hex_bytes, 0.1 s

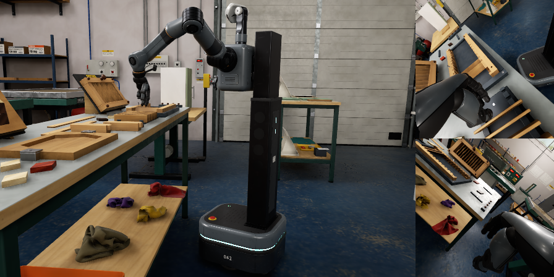R 97 57 2584, -1 100 -1, -100 -1 -3, 52, tips 17 12 124, 27 81 125, 6 81 125, -16 81 121. L -325 119 1789, -3 96 -26, -8 -27 -96, 14, tips 17 -31 123, 25 -62 125, 6 -62 125, -13 -40 67. Base. Camera 1051, 0 17 99, 100 -2 0

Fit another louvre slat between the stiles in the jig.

80080080080080080074680080080080080080080080080080080080080981F87A83D80E811D8C800800800800800800800800800800800800800800800
